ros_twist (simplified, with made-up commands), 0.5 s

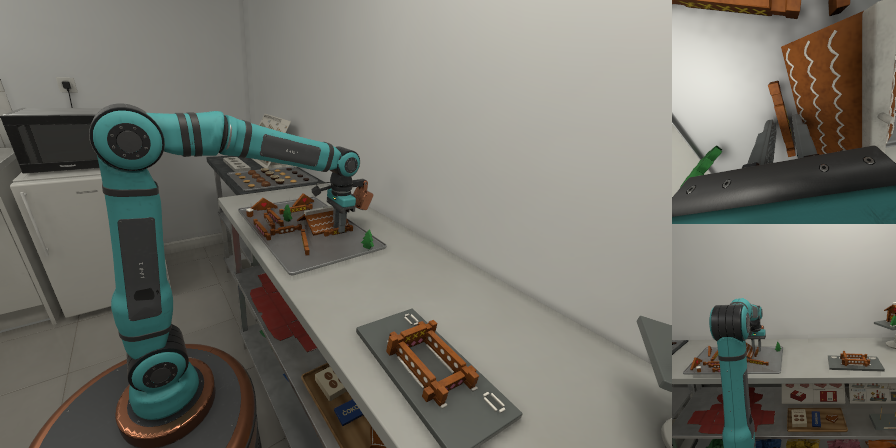R 622 -190 29, 0 0 -100, 38 92 0, 24. Camera -132 -738 473, 73 54 -42, 62 -79 5

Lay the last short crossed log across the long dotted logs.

twist: {linear: {x: 0.001, y: 0.001, z: -0.001}, angular: {x: 0.00, y: 0.00, z: 0.00}}
gripper: {position: 0.019}
